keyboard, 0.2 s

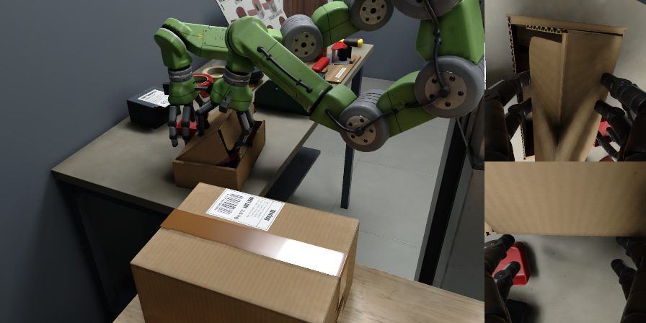R -170 599 1079, 5 100 -1, -27 0 -96, 116, tips 19 -66 147, 18 66 146, -18 66 147, -18 -66 147. L -75 547 953, -27 96 7, -93 -28 24, 71, tips 18 47 146, 18 -41 148, -18 -43 147, -18 44 145. Base. Camera 665, -3 55 84, 100 5 0

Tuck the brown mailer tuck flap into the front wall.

R> a1 L> a4 f1 w1 x14 thumb 0 8 1 index 0 -10 2 middle 0 -10 2 ring 0 10 2
